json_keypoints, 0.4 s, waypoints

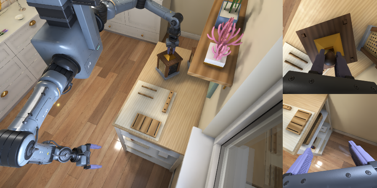R 212 -456 1062, 58 24 -77, 37 -93 -1, 94. L 491 462 1048, 0 0 -100, 96 27 0, 28. Base. Camera 507 -608 2045, -13 52 -84, 97 23 -2
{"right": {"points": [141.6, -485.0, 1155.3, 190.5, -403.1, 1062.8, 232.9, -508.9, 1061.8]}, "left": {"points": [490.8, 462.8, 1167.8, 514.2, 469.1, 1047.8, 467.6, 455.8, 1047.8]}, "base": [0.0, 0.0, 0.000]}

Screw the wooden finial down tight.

{"right": {"points": [141.7, -484.9, 1155.3, 190.6, -403.0, 1062.9, 233.0, -508.8, 1061.8]}, "left": {"points": [490.3, 462.1, 1167.8, 507.9, 451.3, 1047.8, 473.9, 473.5, 1047.7]}, "base": [0.0, -0.1, 0.000]}
